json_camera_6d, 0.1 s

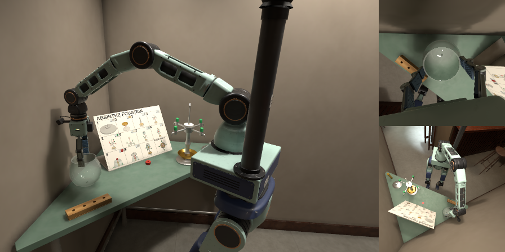R -473 141 1009, -5 94 35, -24 -35 91, 102. Base. Camera 658, 5 -94 -35
{"arm": {"position": [-0.473, 0.141, 1.009], "rotation": [-0.970, 0.035, -0.239, -0.236, -0.349, 0.907], "gripper": 0.102}, "base": [0.000, 0.000, 0.000]}

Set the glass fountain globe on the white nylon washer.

{"arm": {"position": [-0.449, 0.099, 1.008], "rotation": [-0.978, 0.022, -0.207, -0.202, -0.350, 0.915], "gripper": 0.086}, "base": [0.000, 0.000, 0.000]}
